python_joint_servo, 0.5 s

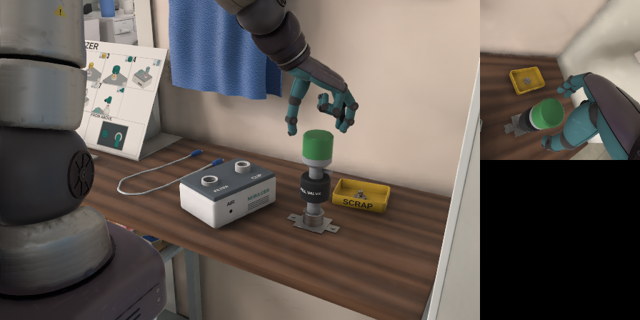R joints -21 23 -33 107 -23 26 56, 551 -112 207, 0 0 -100, 71 -71 0, 78, tips 15 0 124, 24 94 125, 6 93 125, -10 42 59, -22 41 53. Torso joints 678. Base. Camera -189 -396 489, 78 47 -41, 51 -86 -1
arm.servo_j([-0.365, 0.398, -0.575, 1.859, -0.397, 0.450, 0.984])
arm.gripper.move(0.078)
arm.move_thumb(0.015, 0.000, 0.124)
arm.move_index(0.024, 0.094, 0.125)
arm.move_middle(0.006, 0.093, 0.125)
arm.move_ring(-0.010, 0.042, 0.059)
arm.move_little(-0.022, 0.041, 0.053)
torso.move(0.678)
base.move(0.000, 0.000, 0.000)

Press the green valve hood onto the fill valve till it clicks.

arm.servo_j([-0.567, 0.072, -0.669, 2.059, -0.643, 0.608, 1.152])
arm.gripper.move(0.086)
arm.move_thumb(0.015, -0.004, 0.124)
arm.move_index(0.024, 0.097, 0.126)
arm.move_middle(0.006, 0.098, 0.125)
arm.move_ring(-0.010, 0.041, 0.064)
arm.move_little(-0.021, 0.039, 0.059)
